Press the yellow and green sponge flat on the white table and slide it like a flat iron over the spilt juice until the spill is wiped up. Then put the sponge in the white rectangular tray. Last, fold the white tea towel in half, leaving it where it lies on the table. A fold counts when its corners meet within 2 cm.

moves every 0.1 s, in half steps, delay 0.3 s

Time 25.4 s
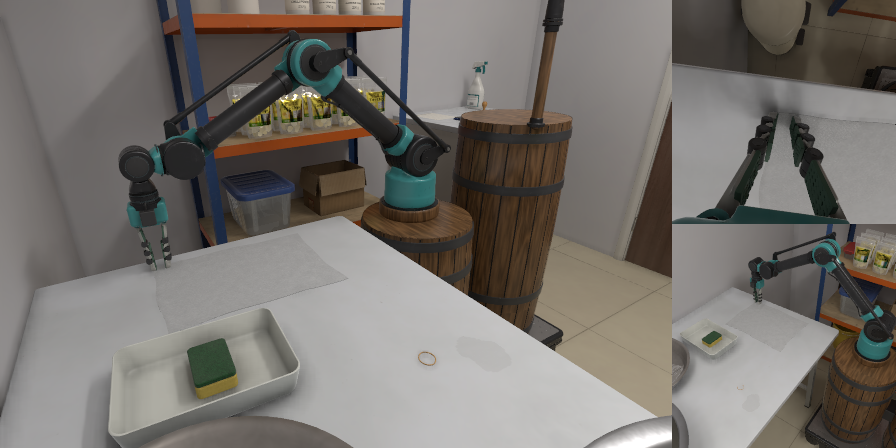C523 R385617469500600500591500542020

R502502499
R502502499500498500495
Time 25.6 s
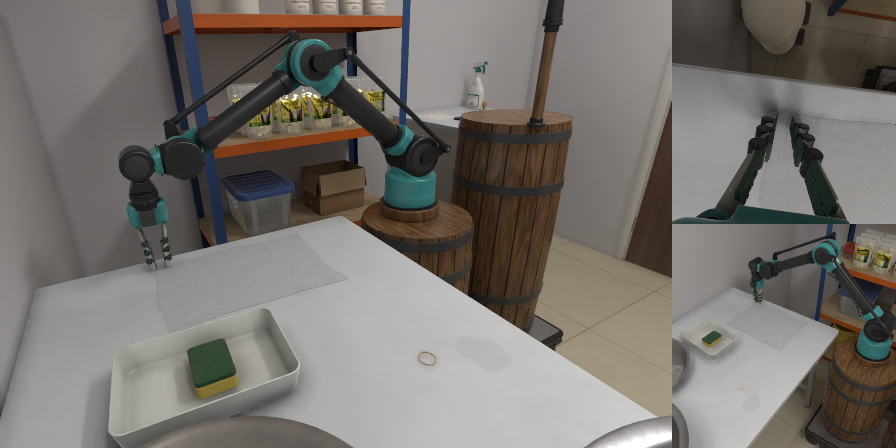C523 R385617469500600500591500542020

R503502501
R504502501500500500490
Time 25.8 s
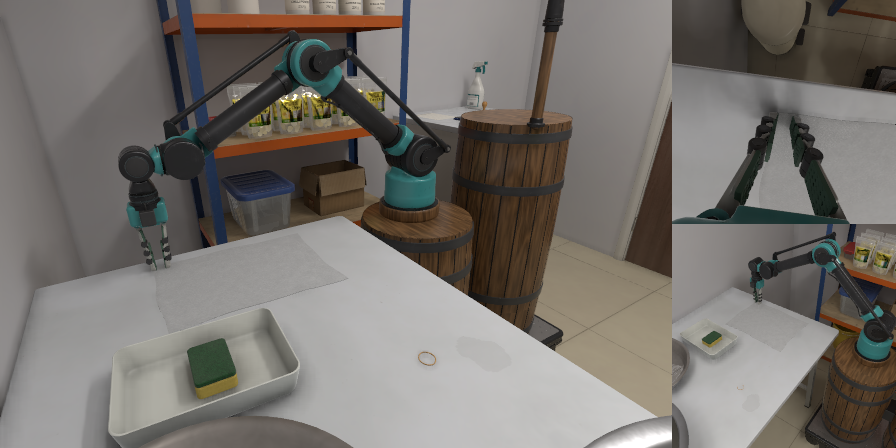C523 R385617469500600500591500542020

R505504502500500500490
R507504502
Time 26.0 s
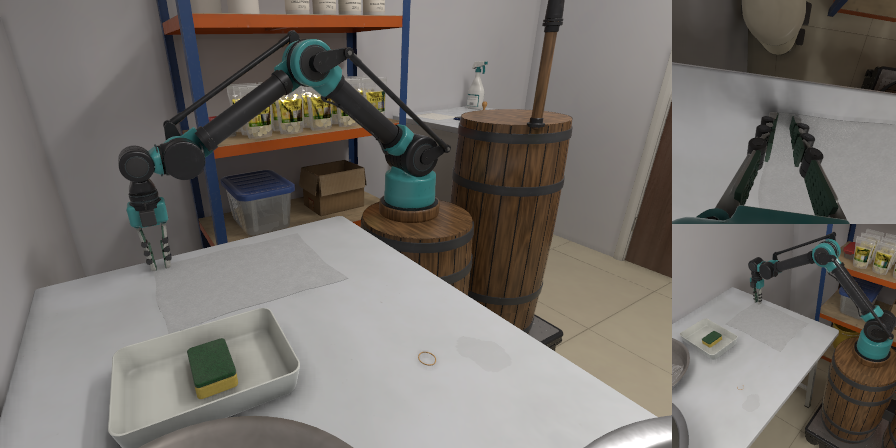C523 R385617469500600500590500543020

R505502502500500500495
R505502502499502498496
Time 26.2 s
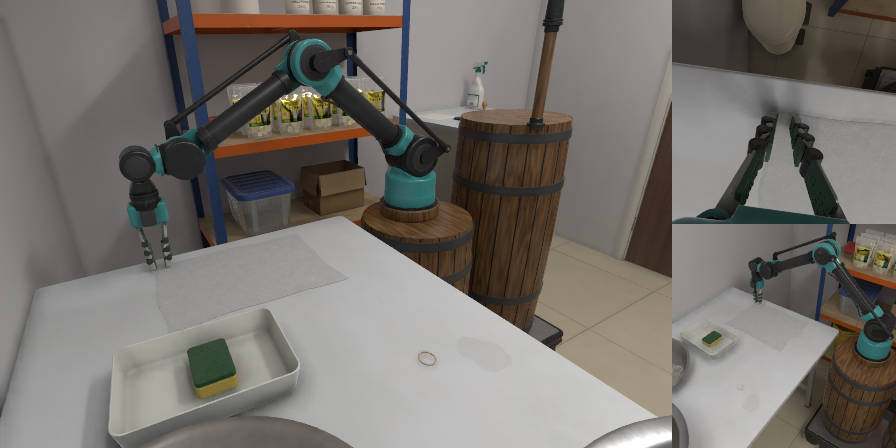C523 R385617469500600500590500543018

R508504504
R508504504500500500495
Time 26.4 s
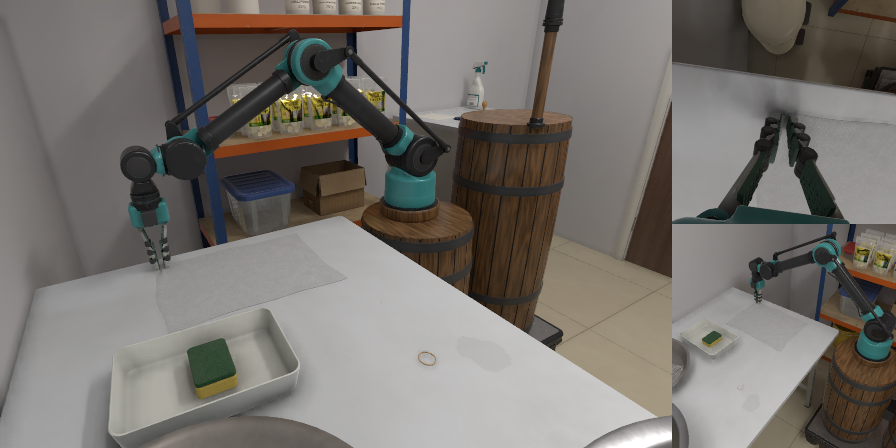C523 R386617469500600500590500543010

R508504504
R507504502
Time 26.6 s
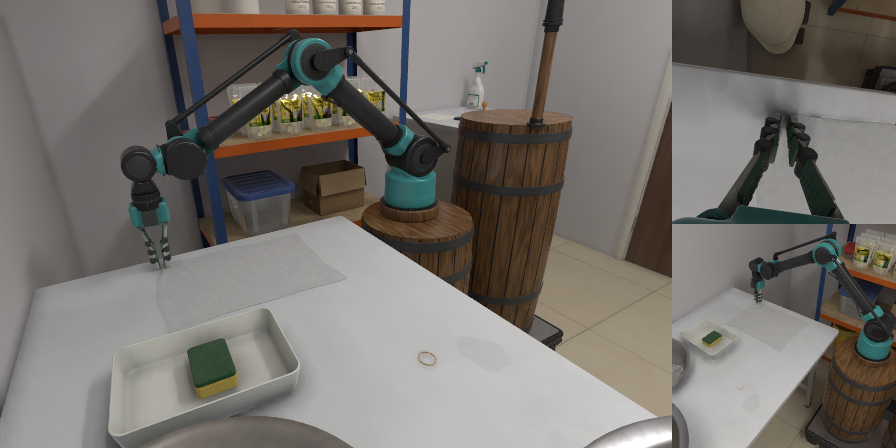C523 R386618469500600500591500542010

hold
R504504501
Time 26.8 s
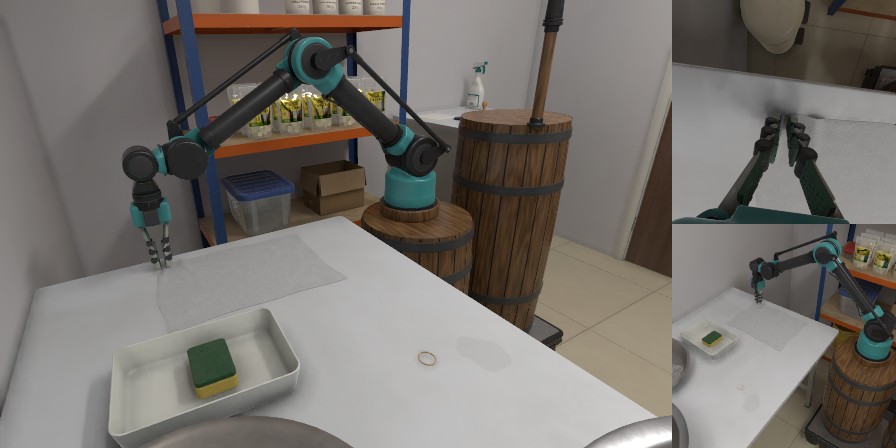C523 R387618470500600500591501542010

hold
R503504501
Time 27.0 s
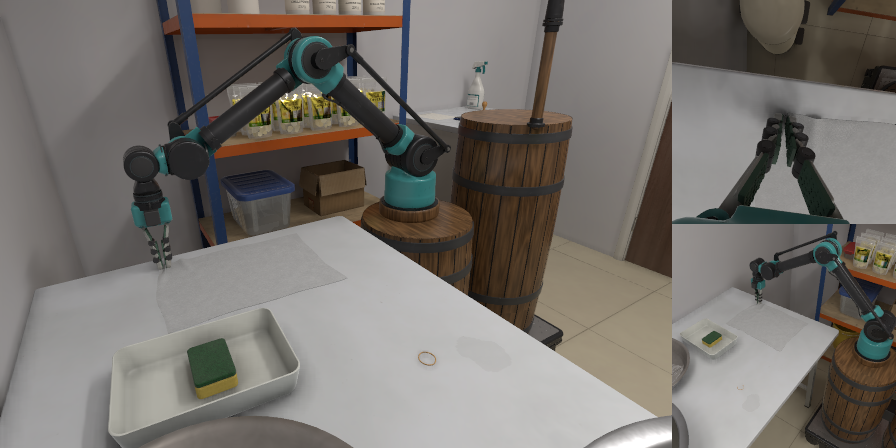C523 R387618470500600500591500542002

hold
hold
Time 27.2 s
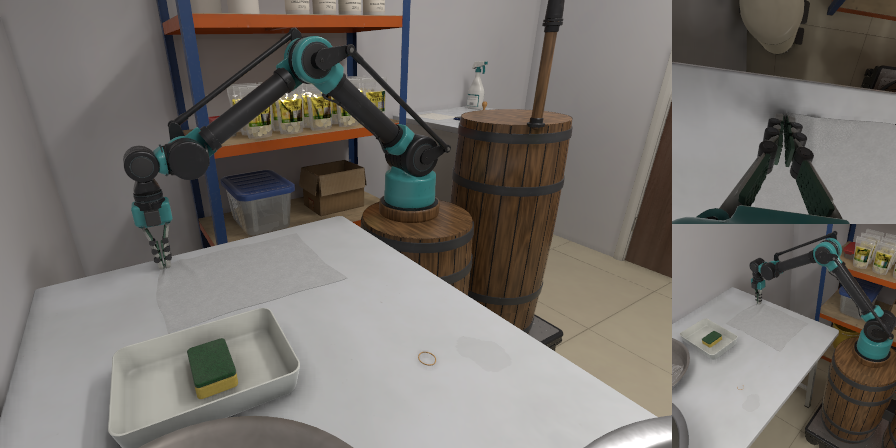C523 R387618470500600500591500542002

R515478507
R531454517500498500500
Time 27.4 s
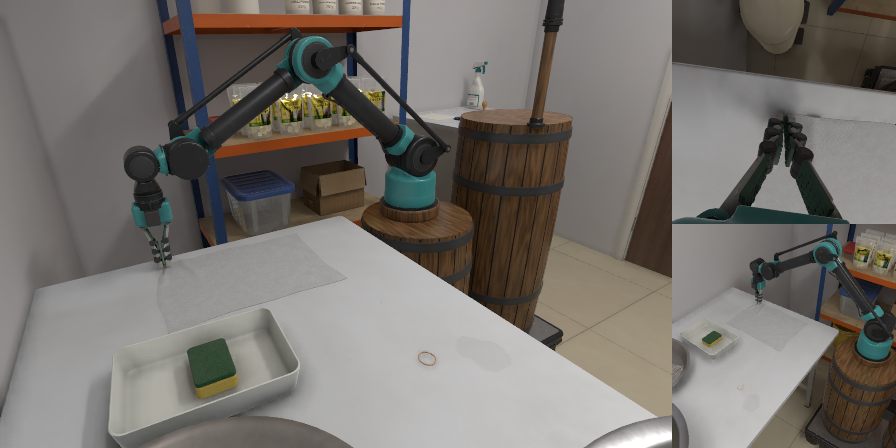C523 R387618470500600500591500542002

R541440522
R547438526500498500500
